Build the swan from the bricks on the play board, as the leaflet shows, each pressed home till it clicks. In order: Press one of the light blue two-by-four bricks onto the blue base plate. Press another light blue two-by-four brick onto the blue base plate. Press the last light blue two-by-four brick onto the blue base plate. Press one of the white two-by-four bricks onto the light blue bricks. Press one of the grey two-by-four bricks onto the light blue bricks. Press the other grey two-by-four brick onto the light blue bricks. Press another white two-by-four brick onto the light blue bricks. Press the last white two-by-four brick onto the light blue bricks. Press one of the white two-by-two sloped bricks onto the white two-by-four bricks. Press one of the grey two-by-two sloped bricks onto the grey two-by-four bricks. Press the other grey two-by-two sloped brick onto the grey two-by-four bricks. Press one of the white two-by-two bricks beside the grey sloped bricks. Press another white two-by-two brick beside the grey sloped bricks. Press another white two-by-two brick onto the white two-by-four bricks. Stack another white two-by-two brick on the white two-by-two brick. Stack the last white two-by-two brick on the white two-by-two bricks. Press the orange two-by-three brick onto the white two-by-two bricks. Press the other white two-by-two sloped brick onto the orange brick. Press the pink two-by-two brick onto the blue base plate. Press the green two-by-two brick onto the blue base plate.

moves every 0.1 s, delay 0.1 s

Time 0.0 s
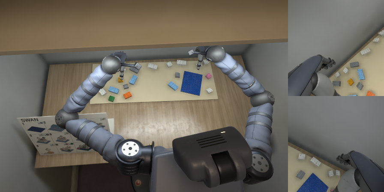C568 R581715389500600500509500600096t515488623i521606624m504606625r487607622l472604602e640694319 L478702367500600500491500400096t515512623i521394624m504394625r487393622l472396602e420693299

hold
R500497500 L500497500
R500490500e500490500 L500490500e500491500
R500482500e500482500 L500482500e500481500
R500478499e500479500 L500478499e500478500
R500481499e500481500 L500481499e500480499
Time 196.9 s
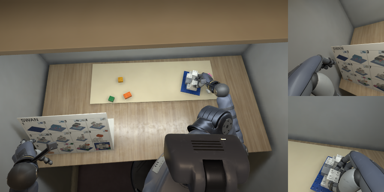C568 R585749369458590511524499597017t516525624i515568625m507545563r490543556l478542551e619731265 L399692264500600500573500432096t515512623i521394624m504394625r487393622l472396602e418683176

R500500500t500496500i500503500
Rt499496500i500504500m500499505r500498503l501498502
Rm500498507r500497504l500499503
Ri500502500m500498508r500498506l500498505
Ri500502500m500500506
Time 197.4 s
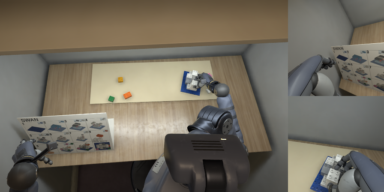C568 R585750369458590511524499597024t516520624i515573625m507544567r490541559l478541553e619731265 L399692264500600500573500432096t515512623i521394624m504394625r487393622l472396602e418683176

hold
Rm499500502r500500502l501500502
R500498500r500500502
R500490500m500500501r500500502l501500502
R497483500500499500500r500500502
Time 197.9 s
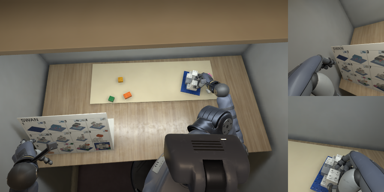C568 R585749369458590511524499597025t515519624i515575625m506543574r490540564l479539558e620731265 L399692264500600500573500432096t515512623i521394624m504394625r487393622l472396602e418683176

R483486501499495497500l500500501
R467493503499490493500t499496500i500503500
R454498507499486491500e507502544
R447499509499484490500t500497500
R445500510500483489500
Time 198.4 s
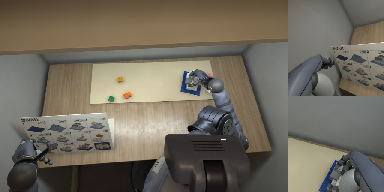C568 R572744370465594505511499599029t515517624i515577625m506544574r490540566l478539559e623731279 L399692264500600500573500432096t515512623i521394624m504394625r487393622l472396602e418683176

R445500510500483489500
R444499509501483490500
R444499507502483490500
R444499502502482490500
R444499498503483490500
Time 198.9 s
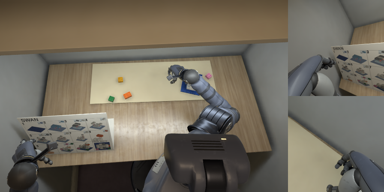C568 R543744375485599497479500598030t515516624i515578625m506544574r490540566l478539559e618731314 L399692264500600500573500432096t515512623i521394624m504394625r487393622l472396602e418683176

R445500494503485491500
R445500490503488494500
R446500486502493497500
R448502482
R449504479
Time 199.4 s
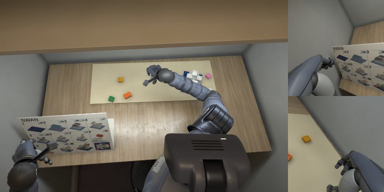C568 R514744373501600500456500590030t515516624i515578625m506544574r490540566l478539559e595731335 L399692264500600500573500432096t515512623i521394624m504394625r487393622l472396602e418683176

R450508478
R452513477 L500500499
R456519478
R467525482 L500500500
R478528487
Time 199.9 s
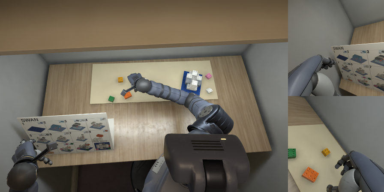C568 R487750362501600500456500590030t515516624i515578625m506544574r490540566l478539559e570737333 L399692263500600500573500432096t515512623i521394624m504394625r487393622l472396602e418683176

R489525493 L501499501
R496519497
R500511499
hold
hold
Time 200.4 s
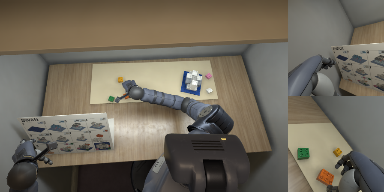C568 R480761358500600500456500590030t515516624i515578625m506544574r490540566l478539559e567740328 L399692264500600500573500432096t515512623i521394624m504394625r487393622l472396602e418683176

hold
R500500500
R500501500
R500507500
R500513500t500505500i500496500
R500515500i500495500
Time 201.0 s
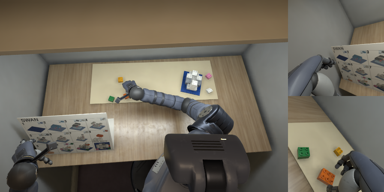C568 R480764358500600500456500590030t515516624i515578625m506544574r490540566l478539559e568740328 L399692264500600500573500432096t515512623i521394624m504394625r487393622l472396602e418683176

R500515500t500505500e505501500
R500512499t500504500i500496500
R500508500t500503500i500496500
Rt500503500i500496500
Rt500503500i500496500
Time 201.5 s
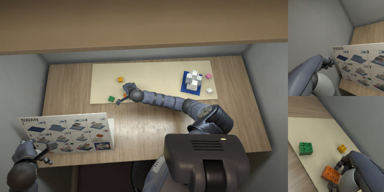C568 R480770358500600500456500590019t515523624i515571625m506544574r490540566l478539559e569741327 L399692264500600500573500432096t515512623i521394624m504394625r487393622l472396602e418683176

Rt500504500i500496500
R501500500i500496500
R501499500t500504499i501496499
R500491501500499500500t501512497i502488497m500500497r500500497l501500498
R501482502500497500500t502520494i503481494
R504473505500495500500t501520494i502481494m500500497r500500497l501500497
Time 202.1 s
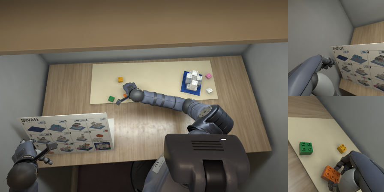C568 R480768358500600500455500589015t516525624i516568625m506544573r490540565l479539559e569741328 L399692264500600500573500432096t515512623i521394624m504394625r487393622l472396602e418683176

R508466508500493500500t501520494i502480493m500500497r500500497
R515462513500491500500m500500497l500500498
R524462517500490500500i503480494m500500497r500500497l500500498
R532467520499490500500m500500497l500501498
R538473521499490500500m500500497r500501497l500501498
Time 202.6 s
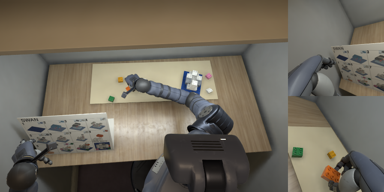C568 R487750363500600501443499582014t515526624i515567625m507544568r490540561l479539555e575736336 L399692264500600500573500432096t515512623i521394624m504394625r487393622l472396602e418683176

R543480520500490500500
R545485519500490500500m500500497r500501498l500501498
R547489517500490500500
R549492515500490500500
R550495511500490500500m500501499r500501499l500501499
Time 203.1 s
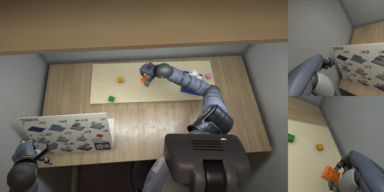C568 R510740374500600500428500570014t515526624i515567625m507544564r490541557l478541552e600725341 L399692264500600500573500432096t515512623i521394624m504394625r487393622l472396602e418683176

R550497507500490500500
R550498503500489500500
R550499500500489499500r499501499e535494467 L500500499
R551500497499490499500 L500500500
R552501494499491499500
